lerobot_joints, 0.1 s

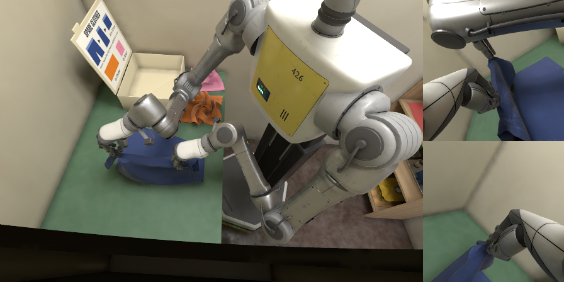R joints 23 22 -37 119 -12 -94 56, 614 -167 1001, 26 -5 -96, 94 -21 27, 0, tips 16 37 135, 24 52 135, 5 54 136, -11 52 131. L joints 18 13 -74 126 -27 -94 59, 415 -57 948, 27 -6 -96, -92 27 -27, 0, tips 18 -50 134, 26 -59 136, 7 -49 134, -11 -52 132. Torso joints 821. Base. Camera 480 268 1654, -25 -43 -87, -89 45 3
{"right_j1.pos": 23.4, "right_j2.pos": 21.9, "right_j3.pos": -37.3, "right_j4.pos": 119.5, "right_j5.pos": -12.2, "right_j6.pos": -93.8, "right_j7.pos": 56.0, "right_grip.pos": 0, "right_thumb_x.pos": 16.3, "right_thumb_y.pos": 37.4, "right_thumb_z.pos": 134.8, "right_index_x.pos": 24.3, "right_index_y.pos": 52.0, "right_index_z.pos": 135.0, "right_middle_x.pos": 5.0, "right_middle_y.pos": 54.4, "right_middle_z.pos": 135.7, "right_ring_x.pos": -11.2, "right_ring_y.pos": 51.5, "right_ring_z.pos": 131.4, "left_j1.pos": 18.4, "left_j2.pos": 12.5, "left_j3.pos": -73.8, "left_j4.pos": 126.1, "left_j5.pos": -27.3, "left_j6.pos": -94.4, "left_j7.pos": 58.6, "left_grip.pos": 0, "left_thumb_x.pos": 18.4, "left_thumb_y.pos": -49.7, "left_thumb_z.pos": 133.6, "left_index_x.pos": 26.4, "left_index_y.pos": -58.7, "left_index_z.pos": 135.6, "left_middle_x.pos": 7.5, "left_middle_y.pos": -48.9, "left_middle_z.pos": 134.3, "left_ring_x.pos": -11.1, "left_ring_y.pos": -51.6, "left_ring_z.pos": 131.7, "t1.pos": 821.4, "forward.pos": 0.0, "left.pos": 0.0, "turn_left.pos": 0.0}

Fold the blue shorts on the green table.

{"right_j1.pos": 23.4, "right_j2.pos": 21.9, "right_j3.pos": -37.3, "right_j4.pos": 119.5, "right_j5.pos": -12.2, "right_j6.pos": -93.7, "right_j7.pos": 56.0, "right_grip.pos": 0, "right_thumb_x.pos": 20.2, "right_thumb_y.pos": 71.6, "right_thumb_z.pos": 119.6, "right_index_x.pos": 19.7, "right_index_y.pos": 33.2, "right_index_z.pos": 125.8, "right_middle_x.pos": 5.3, "right_middle_y.pos": 44.1, "right_middle_z.pos": 130.1, "right_ring_x.pos": -11.2, "right_ring_y.pos": 51.4, "right_ring_z.pos": 131.3, "left_j1.pos": 18.4, "left_j2.pos": 12.5, "left_j3.pos": -73.8, "left_j4.pos": 126.1, "left_j5.pos": -27.3, "left_j6.pos": -94.4, "left_j7.pos": 58.6, "left_grip.pos": 0, "left_thumb_x.pos": 22.0, "left_thumb_y.pos": -78.4, "left_thumb_z.pos": 118.3, "left_index_x.pos": 21.2, "left_index_y.pos": -41.1, "left_index_z.pos": 127.6, "left_middle_x.pos": 5.7, "left_middle_y.pos": -42.1, "left_middle_z.pos": 130.5, "left_ring_x.pos": -11.1, "left_ring_y.pos": -52.4, "left_ring_z.pos": 131.7, "t1.pos": 821.4, "forward.pos": 0.0, "left.pos": 0.0, "turn_left.pos": 0.0}
